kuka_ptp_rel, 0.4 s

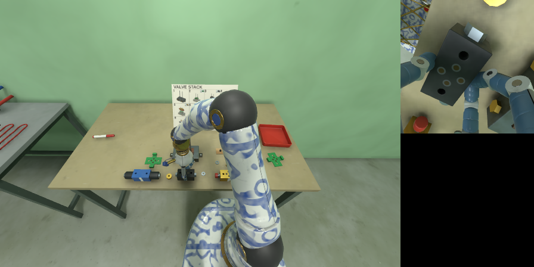R joints -21 32 16 115 -10 41 44, 380 226 43, -10 -4 -99, 99 -2 -10, 29, tips 0 -47 146, 5 9 142, -5 9 142. Torso joints 569. Base. Head 0 48. Camera 19 151 732, 67 0 -74, 0 -100 0

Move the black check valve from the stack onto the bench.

PTP_REL {A1 -0.93, A2 1.30, A3 -0.79, A4 0.15, A5 -0.94, A6 -1.44, A7 0.99}
GRIP(14.6)
